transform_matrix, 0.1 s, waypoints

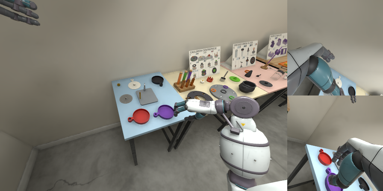R 458 -264 1035, 27 26 -92, 46 81 37, 42, tips 22 26 153, 34 89 155, 9 89 154. L 659 309 1468, 40 -79 -46, -76 -57 31, 119, tips 21 14 152, 30 -130 154, 6 -130 154. Base. Camera 153 -11 1516, 71 -10 -70, -13 -99 0
right matrix: -0.845 0.459 0.275 0.458 0.525 0.809 0.262 -0.264 -0.102 0.366 -0.925 1.035; gripper: 0.042; thumb: 0.022 0.026 0.153; index: 0.034 0.089 0.155; middle: 0.009 0.089 0.154
left matrix: 0.507 -0.763 0.402 0.659 -0.227 -0.567 -0.792 0.309 0.832 0.310 -0.461 1.468; gripper: 0.119; thumb: 0.021 0.014 0.152; index: 0.030 -0.130 0.154; middle: 0.006 -0.130 0.154
base: 0.000 0.000 0.000

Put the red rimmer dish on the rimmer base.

right matrix: -0.839 0.524 0.147 0.435 0.544 0.800 0.253 -0.270 0.015 0.292 -0.956 1.013
left matrix: 0.510 -0.761 0.401 0.657 -0.223 -0.567 -0.793 0.309 0.831 0.314 -0.459 1.470
